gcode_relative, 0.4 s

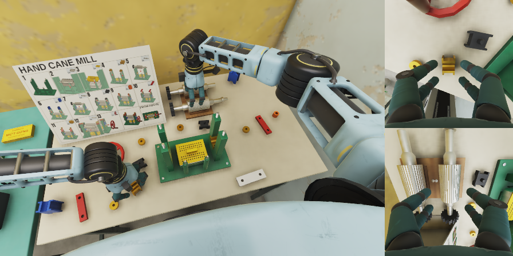R 570 -129 96, 0 0 -100, -100 0 0, 64, tips 19 -40 131, 19 40 131, -19 40 131, -19 -40 131. L 293 146 52, 0 0 -100, 47 -88 0, 40, tips 19 28 131, 19 -28 131, -19 -28 131, -19 28 131. Base. Camera 119 -15 651, 48 -12 -87, -23 -97 0

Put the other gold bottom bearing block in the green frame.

T1 G91 G1 X-0.2 Y-0.3 Z0.2 A0.0 B0.0 C0.0 S63.8
T2 G91 G1 X-0.7 Y-0.5 Z-15.5 A0.0 B0.0 C0.0 S40.1
